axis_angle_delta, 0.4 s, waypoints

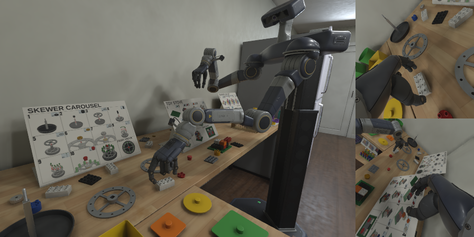R 456 -95 352, 0 -1 -100, 68 74 -1, 38, tips 15 20 125, 24 73 126, 6 73 126, -10 40 66, -22 39 59. L 656 414 45, 0 0 -100, -82 -57 0, 74, tips 15 -2 124, 24 -91 126, 6 -91 125, -10 -40 66, -21 -40 59. Base. Camera 634 961 373, -4 -98 -21, -100 3 2

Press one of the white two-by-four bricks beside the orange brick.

right position: 0.0 0.0 0.0; gripper: 3.8; thumb: 0.0 0.0 0.0; index: 0.0 0.0 0.0; middle: 0.0 0.0 0.0; ring: 0.0 0.1 -0.1; little: 0.1 0.0 -0.1
left position: -0.4 0.1 -0.6; rotation: 0.00 0.11 -0.99 0.5; gripper: 7.4; thumb: 0.0 -0.1 0.0; index: 0.0 0.0 0.0; middle: 0.0 0.0 0.0; ring: 0.0 0.0 0.0; little: 0.0 0.0 0.0
base: 0.0 0.0 0.0
